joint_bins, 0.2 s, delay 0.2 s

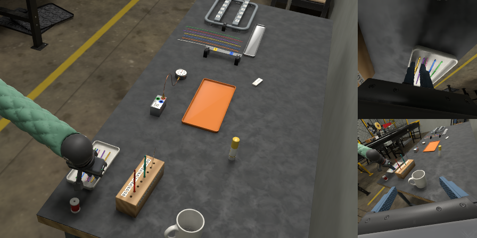R joints 16 27 -26 119 -98 66 -41, 624 -7 211, 8 92 -38, 99 -10 -5, 110. L joints -27 68 -13 136 -157 84 -75, 404 471 25, 22 31 -92, -81 58 0, 14. Torso joints 819. Camera 318 -435 1068, 28 70 -66, 95 -30 8

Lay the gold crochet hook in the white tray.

128 128 128 128 128 128 128 255 128 130 129 130 130 129 129 32 128
